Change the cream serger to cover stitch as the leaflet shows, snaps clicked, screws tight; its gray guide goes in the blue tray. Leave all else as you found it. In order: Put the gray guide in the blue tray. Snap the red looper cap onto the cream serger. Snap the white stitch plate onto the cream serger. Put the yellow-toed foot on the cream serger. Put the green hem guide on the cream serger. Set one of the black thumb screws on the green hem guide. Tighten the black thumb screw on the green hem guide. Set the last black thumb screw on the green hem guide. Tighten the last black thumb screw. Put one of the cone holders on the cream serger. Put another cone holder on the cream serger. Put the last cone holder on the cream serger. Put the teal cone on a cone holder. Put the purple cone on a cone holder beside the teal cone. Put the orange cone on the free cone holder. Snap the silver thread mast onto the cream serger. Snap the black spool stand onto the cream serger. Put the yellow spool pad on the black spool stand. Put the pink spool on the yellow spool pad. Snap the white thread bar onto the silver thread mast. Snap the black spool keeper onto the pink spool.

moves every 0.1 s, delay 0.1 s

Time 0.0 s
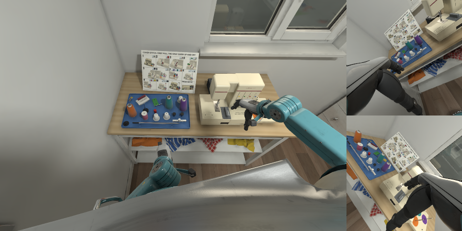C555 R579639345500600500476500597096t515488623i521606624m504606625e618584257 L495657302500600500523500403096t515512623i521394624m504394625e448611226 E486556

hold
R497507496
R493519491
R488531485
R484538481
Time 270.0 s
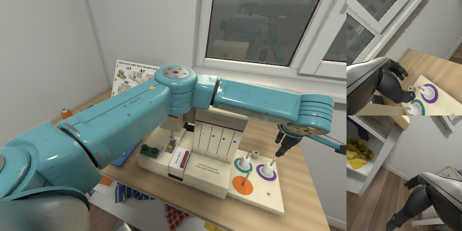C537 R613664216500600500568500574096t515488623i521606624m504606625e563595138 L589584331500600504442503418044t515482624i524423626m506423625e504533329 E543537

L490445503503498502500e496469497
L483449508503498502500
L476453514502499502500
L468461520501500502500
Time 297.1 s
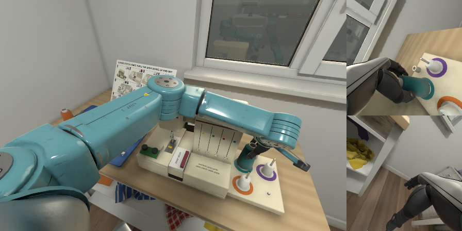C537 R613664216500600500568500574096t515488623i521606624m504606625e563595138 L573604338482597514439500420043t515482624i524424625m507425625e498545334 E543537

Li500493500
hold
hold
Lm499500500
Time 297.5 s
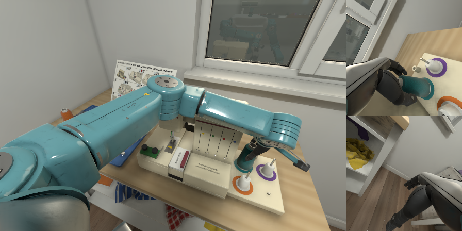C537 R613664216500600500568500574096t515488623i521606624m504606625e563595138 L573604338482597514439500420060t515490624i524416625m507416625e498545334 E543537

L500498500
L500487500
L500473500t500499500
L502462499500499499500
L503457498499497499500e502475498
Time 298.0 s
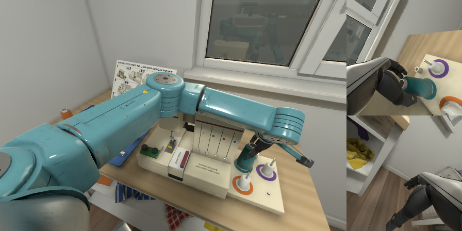C537 R613664216500600500568500574096t515488623i521606624m504606625e563595138 L573598338482597514439500420060t515491624i524416625m506416625e497543334 E543537

L507451497498495499500
L510446496497493498500
L510445496497492498500
L507445497497492497500
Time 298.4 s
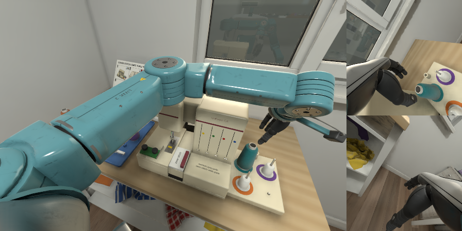C537 R613664216500600500568500574096t515488623i521606624m504606625e563596138 L577575336484598509446499416059t515490624i524416625m506416625e501530330 E543537

L497447502498493497500
L484451509498493497500e488473501
L468461517498494497500
L457472522498495497500
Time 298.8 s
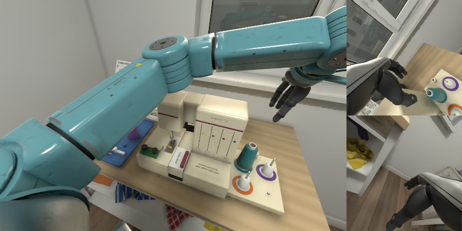C537 R613664216500600500568500574096t515488623i521606624m504606625e563595138 L573553338487599504456498410059t515490624i524416625m506416625e496520331 E543537

L452483525499496497500
L450491526499498498500e449494519
L449496525499499499500e445495516
L449498525499499499500e446502513
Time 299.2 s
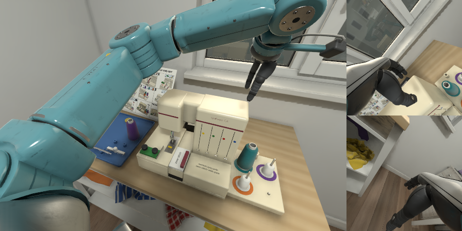C537 R613664216500600500568500574096t515488623i521606624m504606625e563595138 L553546349491600502459499409059t515490624i524416625m506416625e475518339 E543537

L449500525499499499500e449508510
L449502526499499499500e449512507
L449503526499499499500e450512503
L449506525499500499500e450513499
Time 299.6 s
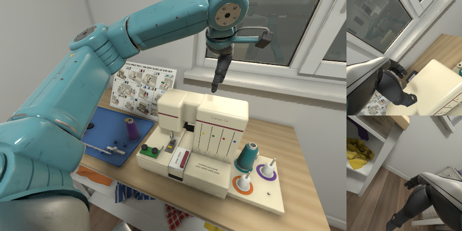C537 R613664216500600500568500574096t515488623i521606624m504606625e563595137 L531547359494600501461499408059t515490624i524416625m506416625e452522342 E543537

L450507524499500499500e450513495
L450509524500499499500
L449511523500498499500
L449514522500498499500
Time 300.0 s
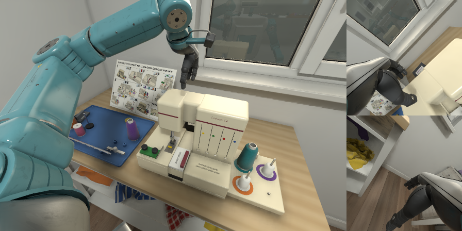C537 R613664216500600500568500574096t515488623i521606624m504606625e563595137 L510550370496600501461499408059t515490624i524416625m506416625e431529339 E543537

L450517521499498499500
L450520520499497499500
L451523517500496499500
L452526515500496499500
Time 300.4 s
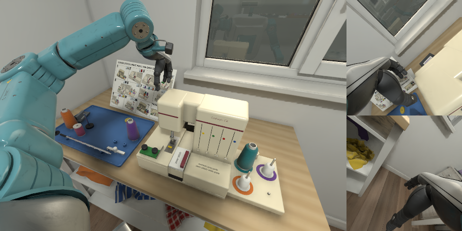C537 R613664216500600500568500574096t515488623i521606624m504606625e563595137 L491556378497600499464499407059t515490624i524416625m506416625e418534334 E543537

L454530513500495499500
L457535510500494499500
L460539507500493499500
L463542504500492500500
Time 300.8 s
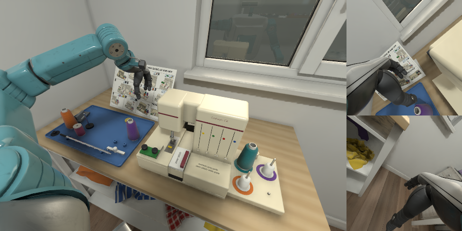C537 R613664216500600500568500574096t515488623i521606624m504606625e563595137 L471569383499600499471499404059t515490624i524416625m506416625e404540323 E543537

L467544500500492500500
L472544497501492500500
L480538496501493499500
L487528496500495499500i500501500e493505491
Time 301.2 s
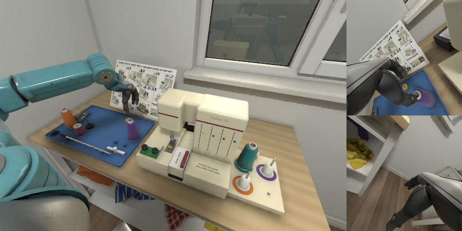C537 R613664216500600500568500574096t515488623i521606624m504606625e563595137 L456590383500600500484500401059t515490624i524416625m506416625e395541312 E543537

L494515498e498503496
Le500501500
hold
L500499500
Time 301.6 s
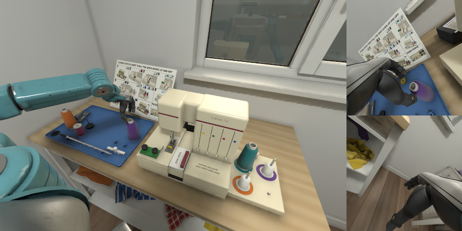C537 R613664216500600500568500574096t515488623i521606624m504606625e563595138 L454595383500600500486500401059t515490624i524417625m506416625e394542311 E543537

hold
hold
L500513500500500501500
L501525500
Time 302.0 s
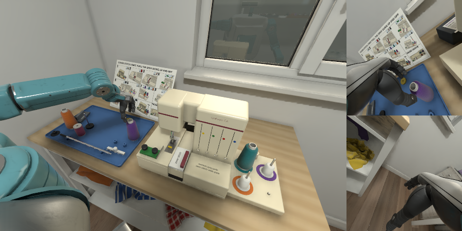C537 R613664216500600500568500574096t515488623i521606624m504606625e563595138 L453597383500600500486500401059t515490624i524417625m506416625e394542311 E543537

L501528500
L501524500
L500522500
L500519500
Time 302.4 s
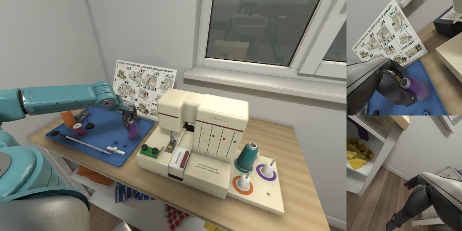C537 R613664216500600500568500574096t515488623i521606624m504606625e563595138 L454608383499600500486500401059t515490624i524417625m506416625e396542313 E543537

L500512500
L500504500
hold
Lt500497500i500503500m500503500
Lt500495500i500505500m500505500
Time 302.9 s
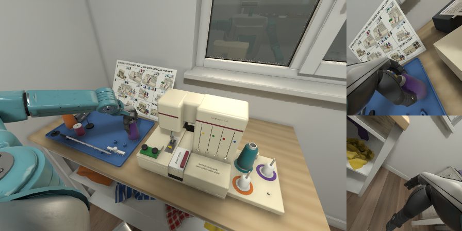C537 R613664216500600500568500574096t515488623i521606624m504606625e563595138 L454611383500600500486500401059t515490624i524417625m506416625e396542313 E543537

Lt500495500i500505500
Lt500495500i500505500m500505500
Lt500496500i500505500m500505500
Lt500496500i500505500m500505500
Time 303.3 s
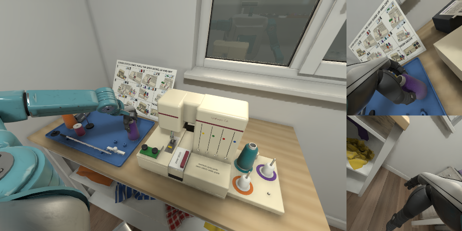C537 R613664216500600500568500574096t515488623i521606624m504606625e563595138 L454611383500600500486500401047t515484624i524423625m506422625e396542313 E543537

Lt500496500i500505500m500505500
Lt500496500i500505500m500505500
Lt500501500i499500500m500502500
Lt500493499i499503499m500502499
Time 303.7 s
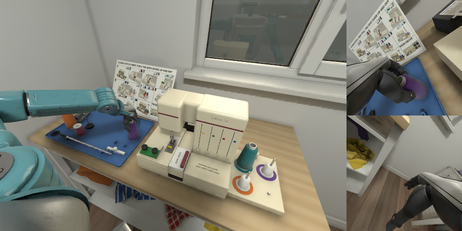C537 R613664216500600500568500574096t515488623i521606624m504606625e563595138 L454611383500600500486500401040t515482625i524427626m506427625e396542313 E543537

Lt501485497i499506498m500505498
Lt501479495i499510498m500508497
Lt501481496
Lt501481496i499511498m500509497
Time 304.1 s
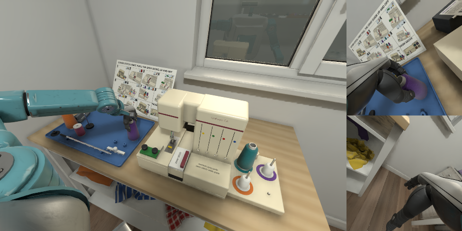C537 R613664216500600500568500574096t515488623i521606624m504606625e563595138 L454611383500600500486500401038t515480624i523427625m506427625e396542313 E543537

hold
hold
L502487503m500509498
L504475508500502500500
L511470520499508501500
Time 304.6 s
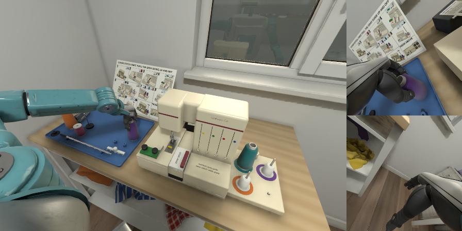C537 R613664216500600500568500574096t515488623i521606624m504606625e563595137 L454607384500600500486500401037t515480624i524428625m506428625e396542313 E543537

L519471533498513501500
L527472539497514501500
L531474537498514501500
L539477526499512501500
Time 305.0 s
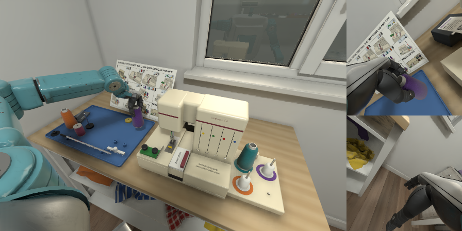C537 R613664216500600500568500574096t515488623i521606624m504606625e563595137 L463596397498600496469496405037t515480624i524428625m506428625e407542325 E543537

L547481516499508501500
L553485507499505501500e537493526
L554488501499504501500
L554489497499502501500
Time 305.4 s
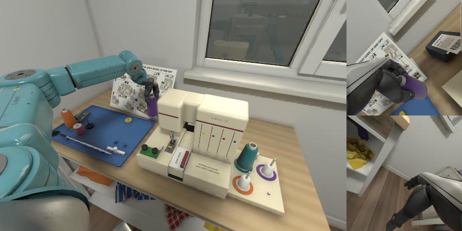C537 R613664216500600500568500574096t515488623i521606624m504606625e563595138 L483588403496600494458493409037t515480624i524428625m506428625e422539336 E543537

L554492494499501501500
L555493493
L555493491500500501500
L554494489e542493510
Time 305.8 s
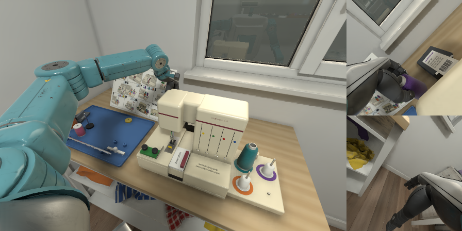C537 R613664216500600500568500574096t515488623i521606624m504606625e563596138 L507585400495600493457491410037t515480624i524428625m506428625e440538343 E543537

L554494489499499501500e545491507
L553495488e547494505
L554495486499499500500e549495502
L553496485500498500500e550495499
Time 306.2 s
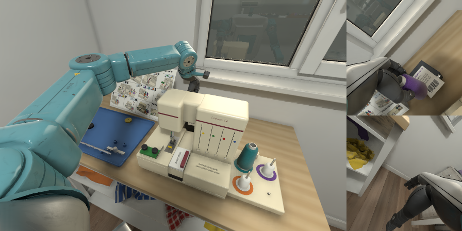C537 R613664216500600500568500574096t515488623i521606624m504606625e563595137 L527583396493599492458489410037t515480624i524428625m506428625e454535345 E543537

L553495485500498500500
L553496484500499500500
L552496482500499500500
L551496480
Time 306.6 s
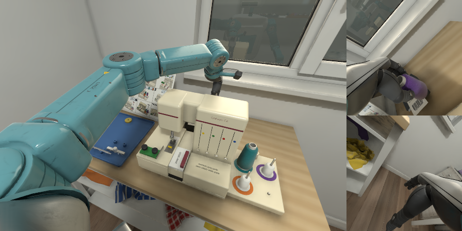C537 R613664216500600500568500574096t515488623i521606624m504606625e563595137 L549581389493599490460488409037t515480624i524428625m506428625e476534342 E543537

L551495479500499500500
L550496476500498500500
L548497472
L545497468502499500500t503481496
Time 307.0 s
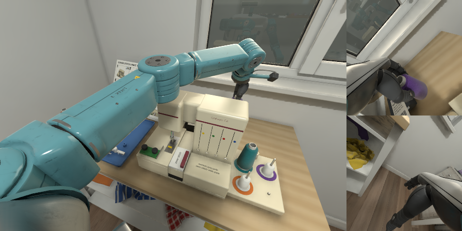C537 R613664216500600500568500574096t515488623i521606624m504606625e563595137 L571579380493599489462488408037t515480624i524428625m506428625e498533333 E543537

L541497464502499499500
L533498458503500498500e519494481
L524499452503500498500e503492496
L512500448503500498500
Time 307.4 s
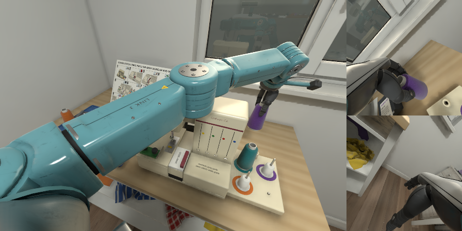C537 R613664216500600500568500574096t515488623i521606624m504606625e563596138 L590579362494600493463491408037t516480624i524428625m506428625e513532320 E543537

L504502446503500498500
L499501447504501498500
L498501449503501498500
L499506461502501498500
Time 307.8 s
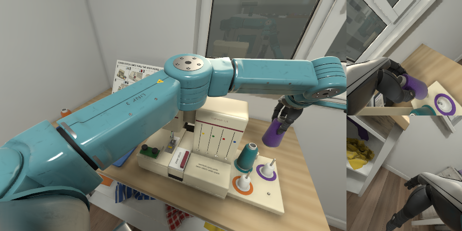C537 R613664216500600500568500574096t515488623i521606624m504606625e563596138 L592579340498600499462498408037t516480624i524428625m506428625e510530323 E543537

L500511476501500499500
L499509490t500481496
hold
L500499500
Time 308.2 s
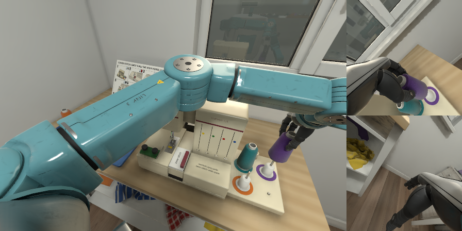C537 R613664216500600500568500574096t515488623i521606624m504606625e563596138 L591582331499600500462500408037t516480624i524428625m506428625e510531323 E543537

hold
L500501500
L501509500501500502500
L502518500501500504500
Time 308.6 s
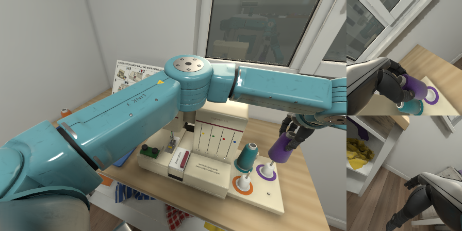C537 R613664216500600500568500574096t515488623i521606624m504606625e563596138 L592582331499600500462500408037t515480624i524428625m506428625e510531323 E543537

L503525499501500503500e507510494
L501529500e504512498
L500531500e502515500
L500531500e501516500
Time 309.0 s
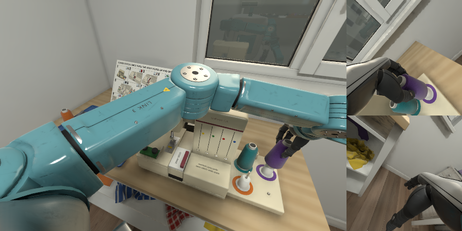C537 R613664216500600500568500574096t515488623i521606624m504606625e563596138 L592592331495600501462499408037t515480624i524428625m506428625e513535321 E543537

L500525500
L500518500
L499510500
hold
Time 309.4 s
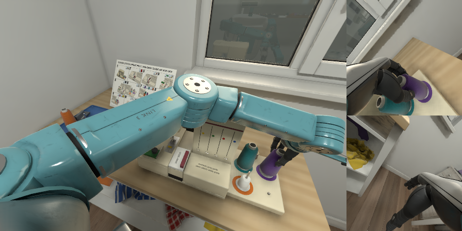C537 R613664216500600500568500574096t515488623i521606624m504606625e563595137 L592603331495600501462500408037t515480624i524428625m506428625e513541321 E543537

L500502500
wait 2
L500500500
Lt502485497i499507499m500507498
Lt500495499i500503499m500502499
Lt500501500i500499500m500499500
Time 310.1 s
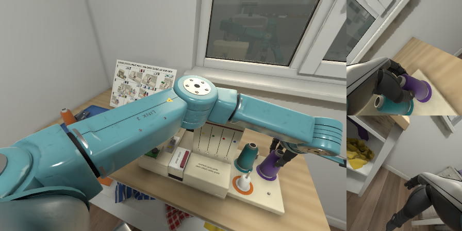C537 R613664216500600500568500574096t515488623i521606624m504606625e563595137 L592603331495600501462500408039t515481624i524427625m506427625e513541321 E543537

Lt500501500i500499500m500499500
Lt500502500i500498500m500498500
Lt500502500i500498500m500498500
Lt500505500i500494500m500493500
Lt500508500i500491500m500490500
Lm500492500
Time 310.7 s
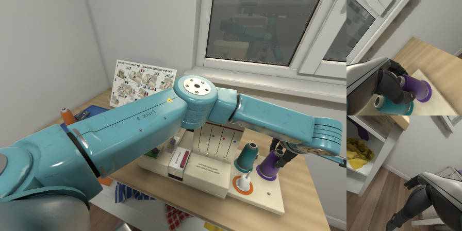C537 R613664216500600500568500574096t515488623i521606624m504606625e563595137 L592603331495600501462499408048t515485624i524423625m506422625e513541321 E543537

Li500495500
hold
hold
L500497500
L500486500
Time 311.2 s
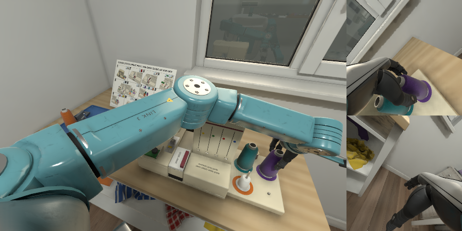C537 R613664216500600500568500574096t515488623i521606624m504606625e563595137 L592603331495600501462499408060t515491624i524416625m506416625e513541321 E543537

L500473500t500499500
L498463501
L496457503499500501500e495475502
L493452505497500502500e494472502
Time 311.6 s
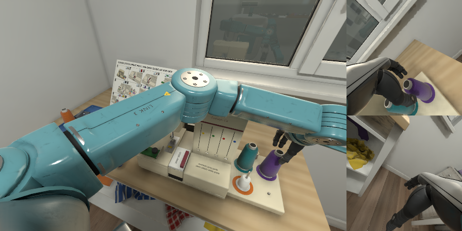C537 R613664216500600500568500574096t515488623i521606624m504606625e563595137 L591591331496600501462500408059t515490624i524416625m506416625e512534322 E543537

L490447507496500503500e490473503
L488446508496500503500e491473502
L486446509497500503500e492472500
L481449511497500502500
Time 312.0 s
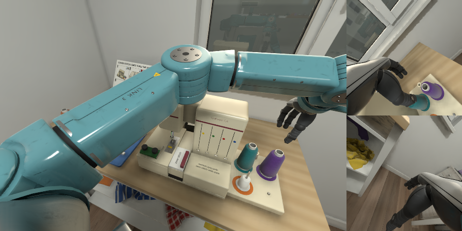C537 R613664216500600500568500574096t515488623i521606624m504606625e563595138 L588572334492600497462494408059t515490624i524416625m506416625e509525323 E543537

L474454514497500502500
L465463519497499501500
L458472523498499500500
L453481524498499499500e454492524
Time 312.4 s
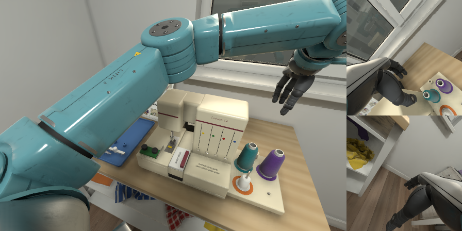C537 R613664216500600500568500574096t515488623i521606624m504606625e563595137 L574550341491599492463489408059t515490624i524416625m506416625e495515329 E543537

L450488525499499498500e450497524
L449493525499498498500e448501521
L449497526499498498500e448503517
L450500526500499498500
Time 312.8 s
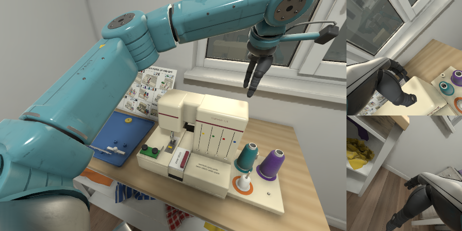C537 R613664216500600500568500574096t515488623i521606624m504606625e563595138 L553546351494599491464489407059t515490624i524416625m506416625e474515338 E543537

L450501525500499497500
L449504525500498497500
L449506526500498497500
L449507525500499498500
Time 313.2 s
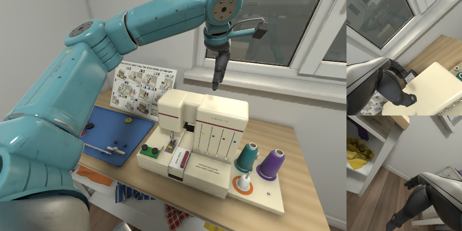C537 R613664216500600500568500574096t515488623i521606624m504606625e563596138 L535547361499600491465491407059t515490624i524416625m506416625e457519342 E543537

L449508524500499498500
L449509524500498497500
L449510524501498497500e454515488
L448511522501497498500e457513485
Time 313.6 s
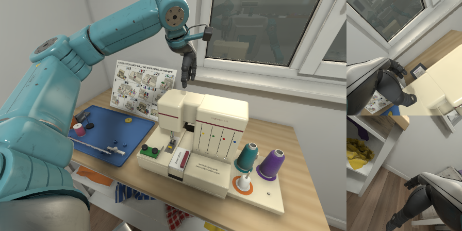C537 R613664216500600500568500574096t515488623i521606624m504606625e563595138 L510551373504600492467493406059t515490624i524416625m506416625e431528339 E543537

L448511521501496498500
L449511520501495498500
L448512520501495498500
L448513518500494499500
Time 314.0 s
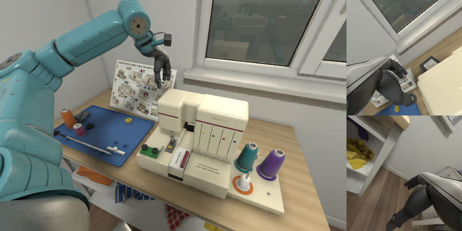C537 R613664216500600500568500574096t515488623i521606624m504606625e563595138 L488555382508600494473496404059t515490624i524416625m506416625e414535331 E543537

L447513517500494499500
L447513516501493500500
L447514515501492500500
L448515514501492500500
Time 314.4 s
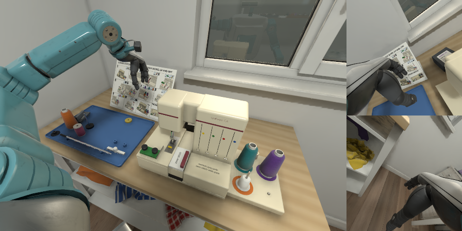C537 R613664216500600500568500574096t515488623i521606624m504606625e563595138 L466561389509599495482497402059t515490624i524416625m506416625e404540322 E543537

L448515514501491500500
L447515513501490500500e484510482
L447516511501490501500e486510483
L447516510501489501500e488509484
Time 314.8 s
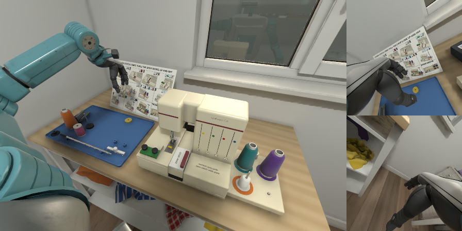C537 R613664216500600500568500574096t515488623i521606624m504606625e563595137 L443567395510599497495498400059t515490624i524416625m506416625e397543314 E543537

L447517509501489501500e489506485
L447518508501488502500e491505487
L447518508500488502500e493504489
L448518507500487502500e494504492
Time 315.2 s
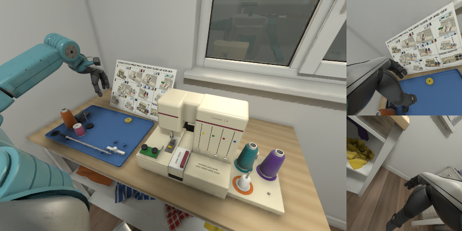C537 R613664216500600500568500574096t515488623i521606624m504606625e563595137 L420575399509600500512499401059t515490624i524416625m506416625e393546308 E543537

L447518506500486503500e495503493
L448519505500486503500e496502495
L448519504500486503500e498501498
L447520504500485503500e499500500
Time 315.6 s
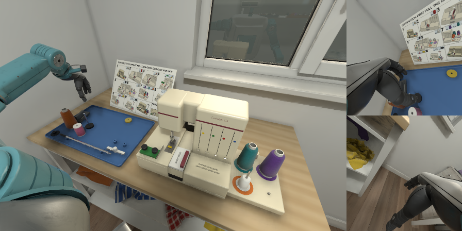C537 R613664216500600500568500574096t515488623i521606624m504606625e563595137 L398583401506600501532499405059t515490624i524416625m506416625e392547306 E543537

L447520504500485503500e501499504
L449519504499485503500e504499508
L452518503499486502500
L461514503499489502500
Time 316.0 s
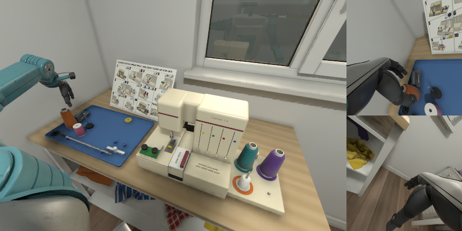C537 R613663216500600500568500574096t515488623i521606624m504606625e563595137 L375591402502600500552499414059t515490624i524416625m506416625e394546310 E543537

L472510503500492502500
L486505502
L496502501500498501500
hold
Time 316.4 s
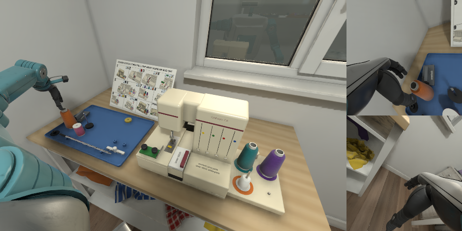C537 R613663216500600500568500574096t515488623i521606624m504606625e563595137 L365594403500600500560499420059t515490624i524416625m506416625e396545313 E543537

hold
L502512502
L502524503501501500500
L501528503
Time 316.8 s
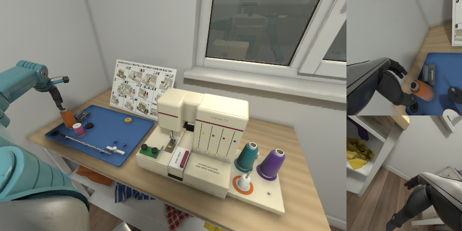C537 R613663216500600500568500574096t515488623i521606624m504606625e563595137 L365598404500600499560500420059t515490624i524416625m506416625e396545314 E543537

L501525502
L501522501
L500519500
L500512500
